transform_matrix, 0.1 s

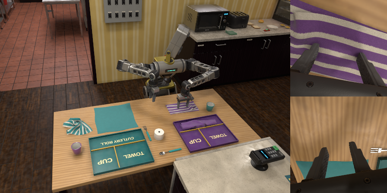R 409 -281 157, 0 0 -100, 99 17 0, 40. L 399 2 18, 0 0 -100, 3 -100 0, 72. Base. Camera 1708 -798 1178, -77 27 -58, 30 95 4
right matrix: -0.167 0.986 0.001 0.409 0.986 0.167 -0.003 -0.281 -0.003 0.000 -1.000 0.157; gripper: 0.040
left matrix: 0.999 0.033 0.002 0.399 0.033 -0.999 0.000 0.002 0.002 0.000 -1.000 0.018; gripper: 0.072
base: 0.000 0.000 0.000

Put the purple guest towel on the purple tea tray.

left matrix: 0.999 0.033 0.002 0.399 0.033 -0.999 -0.001 0.002 0.002 0.001 -1.000 0.016
